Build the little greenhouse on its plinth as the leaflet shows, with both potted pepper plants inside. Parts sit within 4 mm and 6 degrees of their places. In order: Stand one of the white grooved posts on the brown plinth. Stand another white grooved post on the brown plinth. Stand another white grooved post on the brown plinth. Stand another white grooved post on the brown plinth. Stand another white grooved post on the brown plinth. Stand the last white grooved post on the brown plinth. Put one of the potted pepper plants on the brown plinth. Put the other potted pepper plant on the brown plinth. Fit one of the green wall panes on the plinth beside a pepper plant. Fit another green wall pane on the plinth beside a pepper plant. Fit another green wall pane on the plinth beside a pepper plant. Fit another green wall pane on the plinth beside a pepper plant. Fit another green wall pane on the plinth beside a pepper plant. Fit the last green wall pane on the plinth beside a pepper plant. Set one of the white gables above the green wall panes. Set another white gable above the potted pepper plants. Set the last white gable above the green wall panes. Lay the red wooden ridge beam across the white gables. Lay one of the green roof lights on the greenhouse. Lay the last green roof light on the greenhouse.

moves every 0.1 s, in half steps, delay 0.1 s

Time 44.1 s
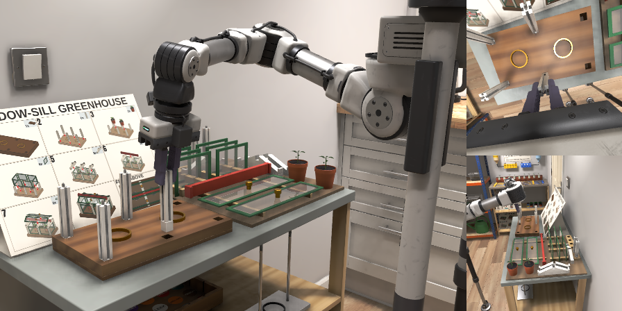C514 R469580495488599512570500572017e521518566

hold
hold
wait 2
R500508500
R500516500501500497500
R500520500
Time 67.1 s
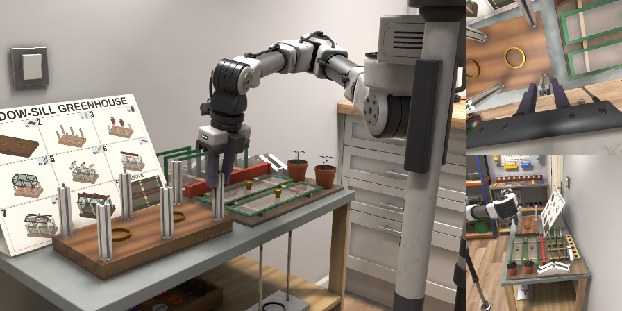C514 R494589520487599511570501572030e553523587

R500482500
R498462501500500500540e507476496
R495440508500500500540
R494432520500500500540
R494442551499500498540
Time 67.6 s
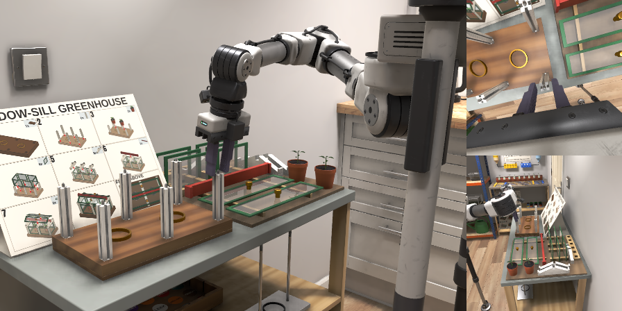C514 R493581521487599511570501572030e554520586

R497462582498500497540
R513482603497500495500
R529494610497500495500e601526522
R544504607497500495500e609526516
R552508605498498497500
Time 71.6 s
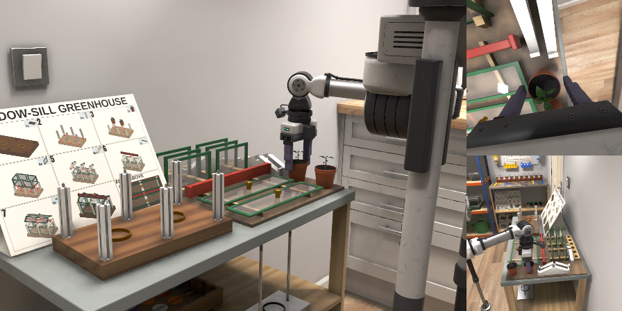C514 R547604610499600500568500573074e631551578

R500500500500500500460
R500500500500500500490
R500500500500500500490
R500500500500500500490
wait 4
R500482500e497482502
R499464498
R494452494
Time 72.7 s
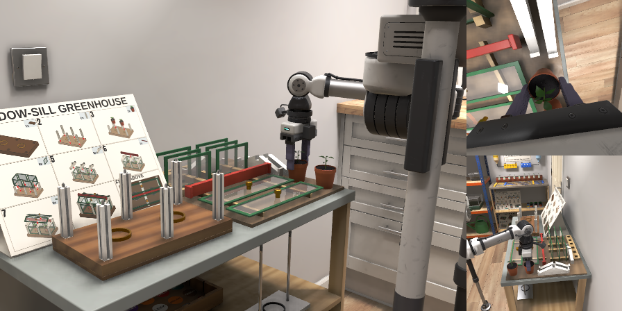C514 R547602610499600500568500573057e631548578

R485458484
R464462461
R443468436e466480524
R427478418e452480528
R421486412e442486532
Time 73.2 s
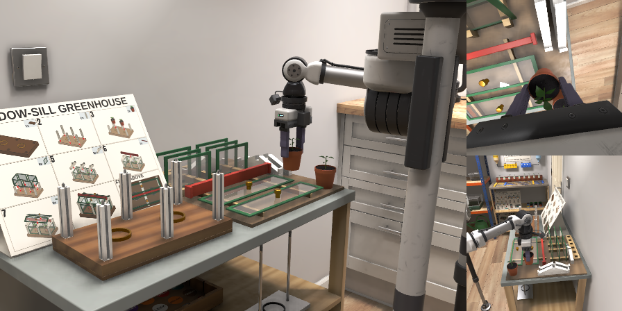C514 R540593603499600500568500573057e627545580

R419490409
R419492409
R419496409e416486532
R419498409500502500500
R418500407
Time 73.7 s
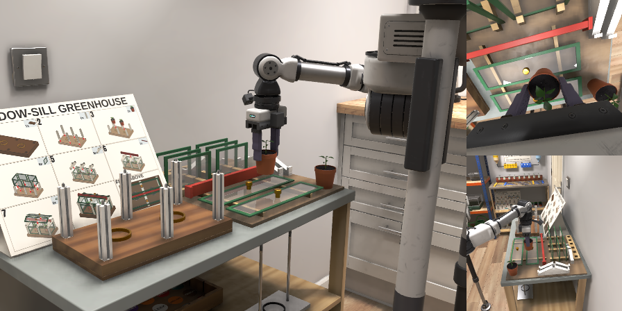C514 R521590581500600500568500573057e610542589

R416500408e393490522
R418502407e389488515
R419502409e388492509
R419502409e380494500
R419502409e380492493
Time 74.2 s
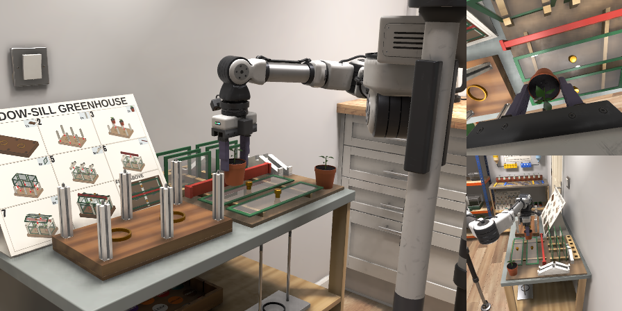C514 R498591556501600500569500573057e577539593

R418502407498502501500e383494486
R418502407e382496477
R419504409e380496467
R419502409e386494461
R419502409e386496451
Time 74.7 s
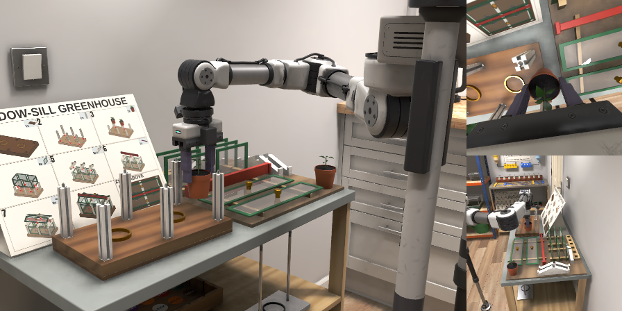C514 R480591535501600499569500572057e552537589

R419502409e392496445
R419504409
R419504409499502503500
R419504409
R423502411e416496423
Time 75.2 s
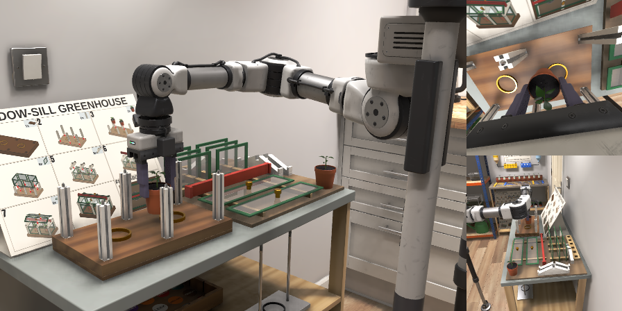C514 R458592510501600499570500571057e520538571

R433502424
R446500440
R468500464
R485500484
hold
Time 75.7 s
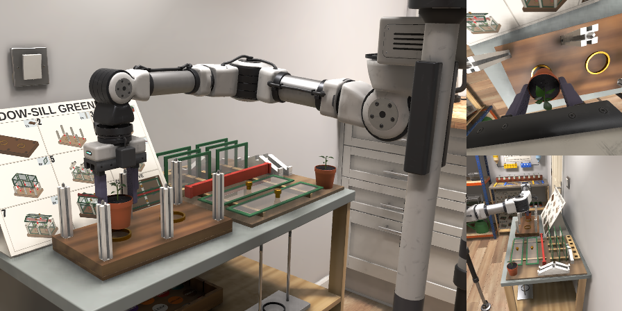C514 R445593495500600499570500571057e509537559

R498500501
hold
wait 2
R502508499502500499500
R502518499
R501522497
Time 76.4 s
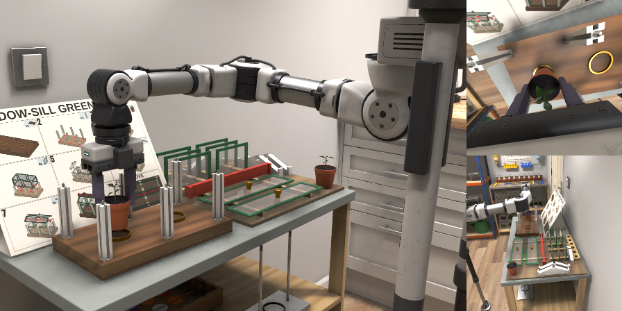C514 R444594495500600500570500571057e508538558

R500520500
R500516500
R500512500
R500506500
hold
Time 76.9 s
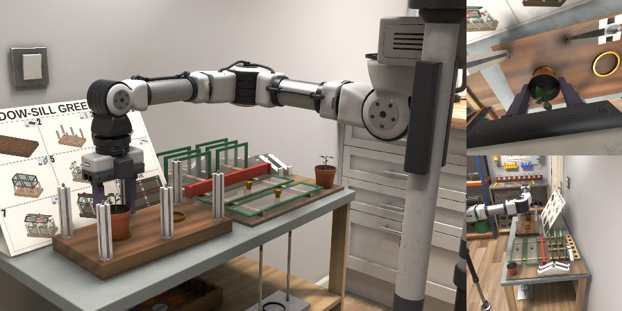C514 R444598495501600500570500571057e508540558

hold
R500502500500500500515
hold
hold
hold
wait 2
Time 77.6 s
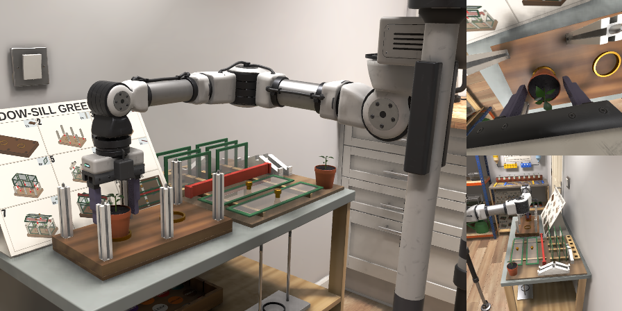C514 R444598494500600500570500571072e508541558

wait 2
R500482500e498484497
R503460498500500500503e503472501
R516436495
R533426493
R563430496
R589444503e539468539
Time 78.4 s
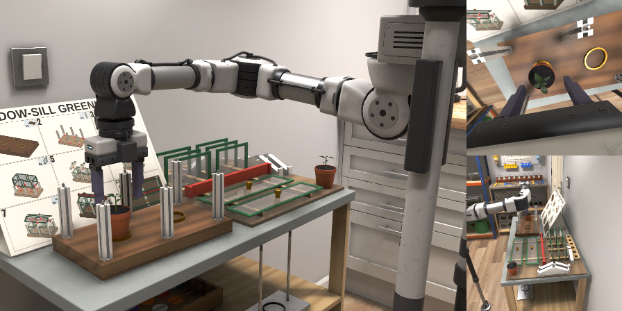C514 R449586494500600500570500571075e511533561

R606462518e556474555
R608474533e568482563
R606484549e578494567
R606490559e588498568
R601494566
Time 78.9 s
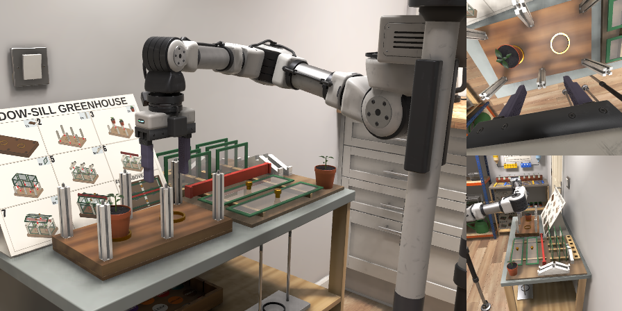C514 R472578499499600500570500571075e524529572

R597498571499498498500
R593502576
R592504579
R590506583e626520543
R587506585e642500534
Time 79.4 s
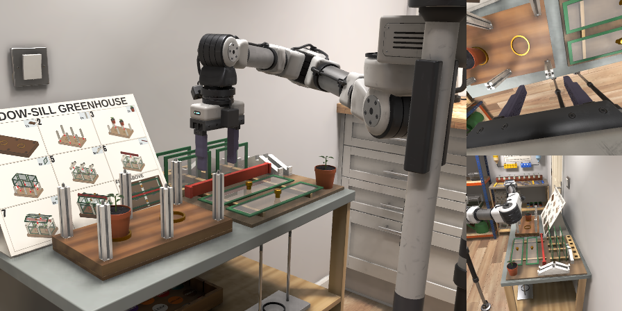C514 R496577517499600500569501572075e550533588

R585508586e653488522
R585510586e653504510
R583510587e650516498
R581510591502498499500e655504483
R581510591e653502470
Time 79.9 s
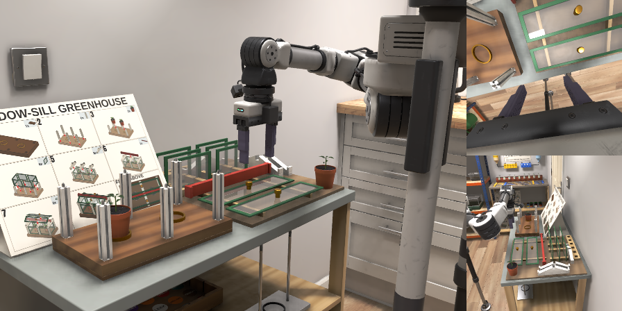C514 R519580540500600500569501572075e596535592

R580510589e641516461
R578512590e634514451
R576514591e624500441
R577514593e605506438
R575514592e593522441
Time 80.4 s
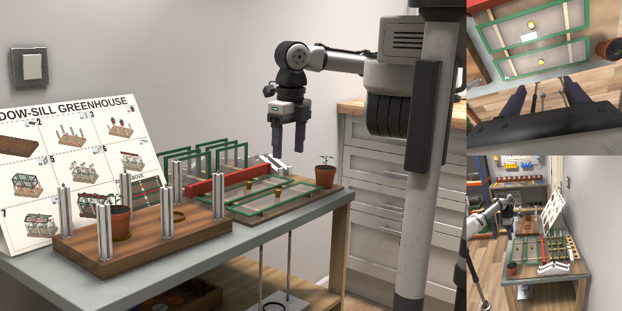C514 R538583563499600500569500573075e629537579

R575516592499498498500e578522444
R573518593e568494443
R572520592e557488448
R568524589e542498457
R556530574
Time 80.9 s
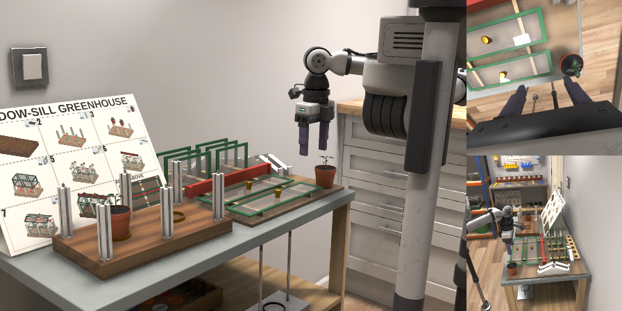C514 R555586583500600499568501573075e643538568

R541532554
R524522530
R510512512
R500504504
hold
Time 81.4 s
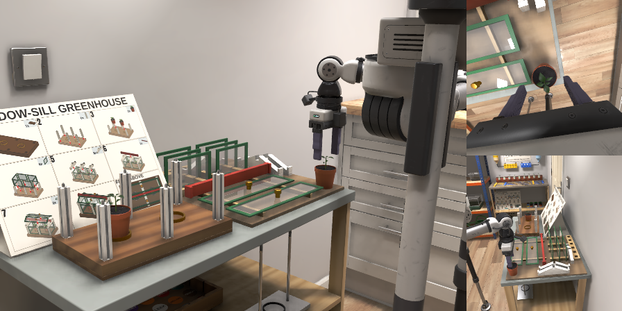C514 R564592595500600500568501573075e648542563

hold
hold
hold
R500518500
R498538501
R500552500
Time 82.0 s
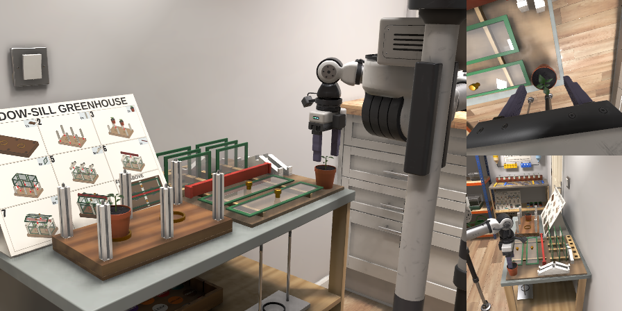C514 R564596596500600500568500573075e648544563

R500552500
R500538500e501514497
R500520500
R500506500
hold
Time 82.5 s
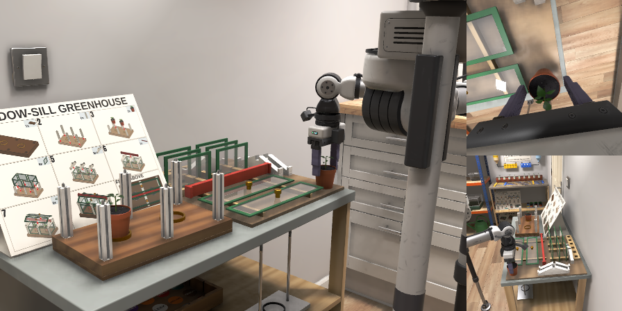C514 R564604595500600500568500573075e648548563

hold
R500500500500500500460
R500500500500500500460
R500500500500500500460
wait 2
R500500500500500500460
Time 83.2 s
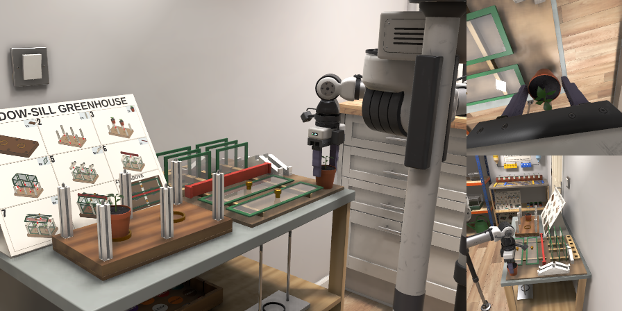C514 R564604596500600500568500573057e648548563

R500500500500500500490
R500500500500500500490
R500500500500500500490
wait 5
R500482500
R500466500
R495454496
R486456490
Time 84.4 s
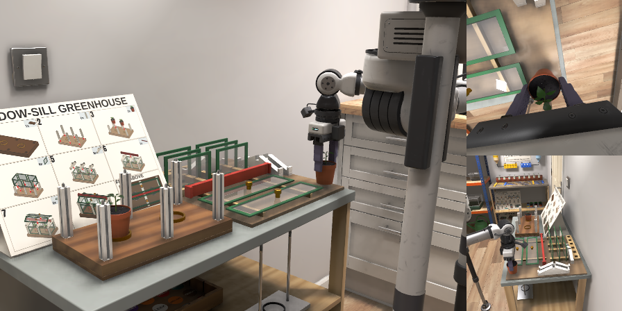C514 R564600596500600500568500573057e648546563

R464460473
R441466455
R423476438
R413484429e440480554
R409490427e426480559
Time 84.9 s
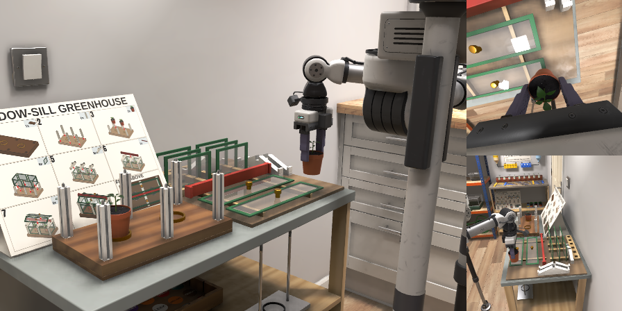C514 R549591584500600500568500573057e638541572

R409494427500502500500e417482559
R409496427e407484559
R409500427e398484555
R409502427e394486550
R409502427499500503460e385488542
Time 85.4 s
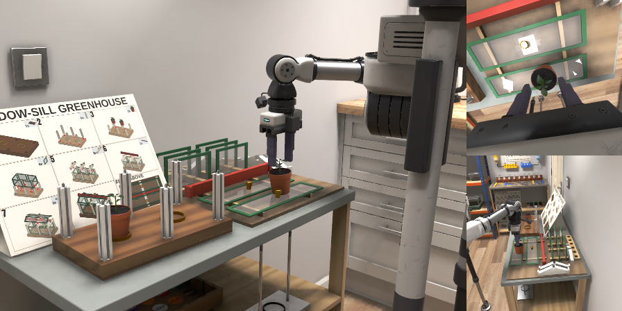C514 R527590566501600500569499573048e614536587

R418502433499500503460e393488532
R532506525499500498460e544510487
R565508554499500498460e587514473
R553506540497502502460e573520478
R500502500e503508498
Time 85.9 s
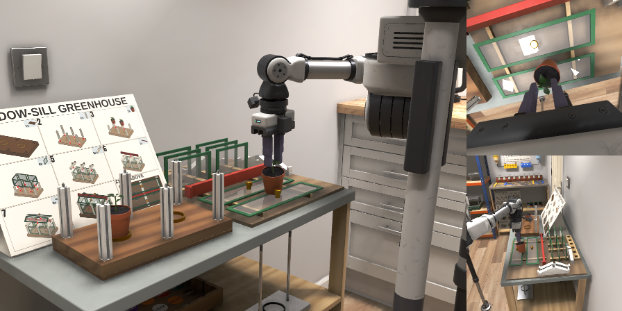C514 R526590565501600501569498572025e612535587

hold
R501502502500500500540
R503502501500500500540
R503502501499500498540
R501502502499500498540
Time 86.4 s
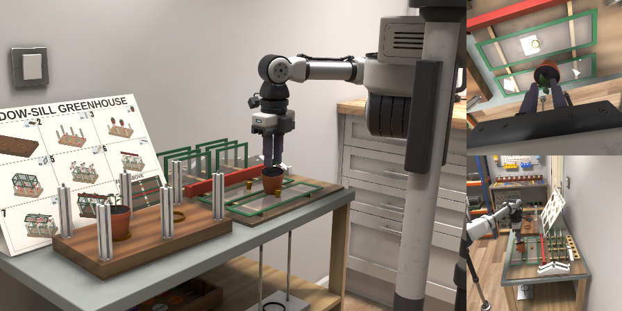C514 R526590565501600501569499573025e613536587

R501502502500500500540
R500500500500500500535
hold
hold
hold
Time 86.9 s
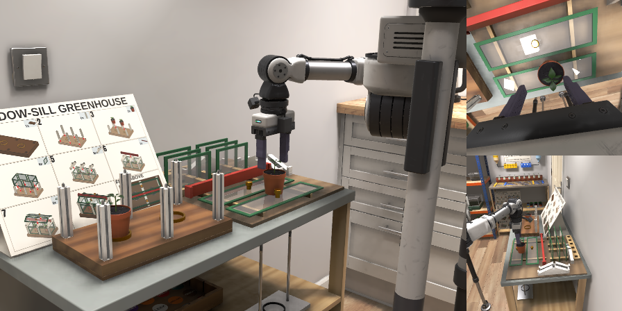C514 R526590565501600500569499572074e613537587

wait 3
R504494514501498502500
R508490528499498503500
R508492528
R505496516498498501500
hold
hold
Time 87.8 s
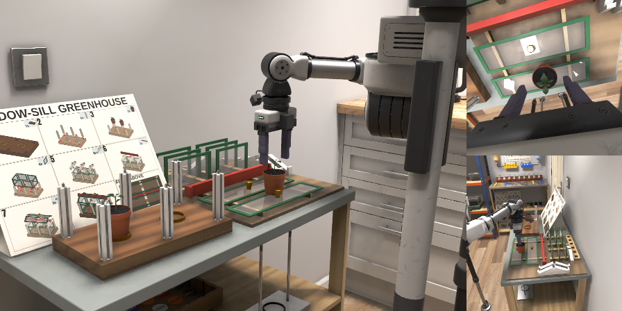C514 R527589570500600500568501574074e616537586

hold
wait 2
R500518500
R500536500
R499552498500502500500
R500552500e503522501
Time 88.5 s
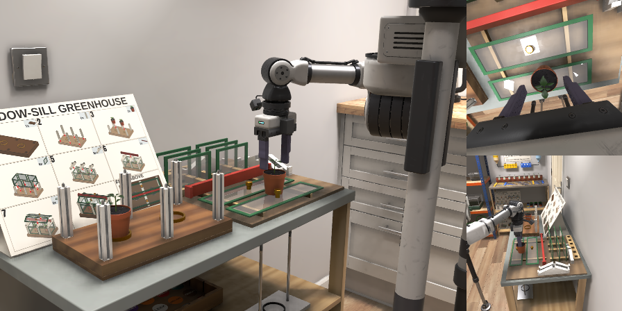C514 R527595570500600500568501573074e616541586

R500538500e500512500
R500520500
hold
hold
hold
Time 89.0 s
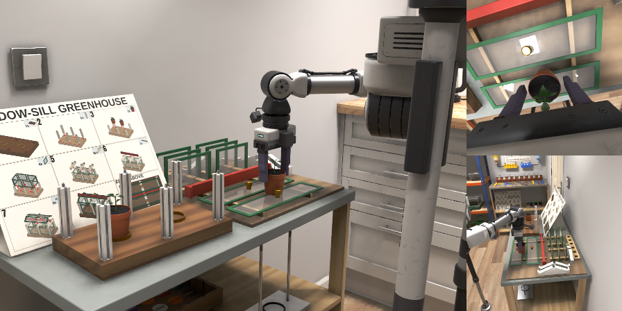C514 R527600570500600500568501573074e616542586

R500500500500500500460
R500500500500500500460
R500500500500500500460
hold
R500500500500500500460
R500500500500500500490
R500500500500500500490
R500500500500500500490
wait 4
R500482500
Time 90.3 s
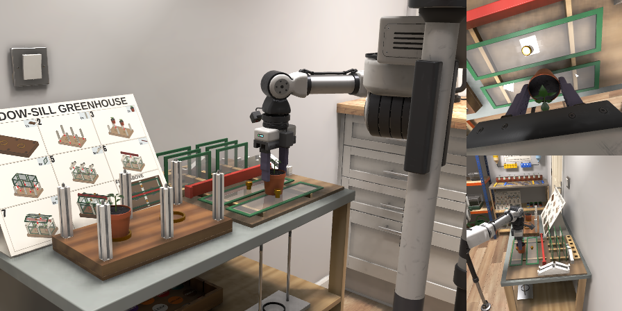C514 R527600570499600500568501573057e616542586

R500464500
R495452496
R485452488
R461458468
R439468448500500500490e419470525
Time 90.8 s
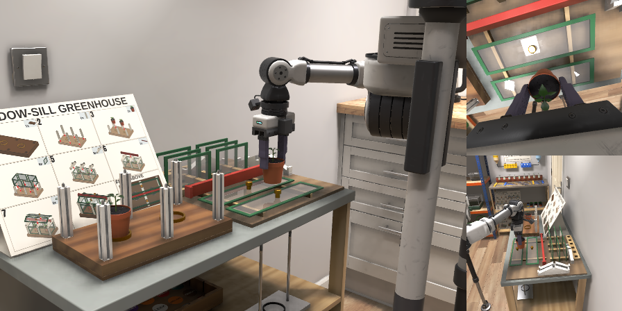C514 R524590567499600500568500573058e612538587

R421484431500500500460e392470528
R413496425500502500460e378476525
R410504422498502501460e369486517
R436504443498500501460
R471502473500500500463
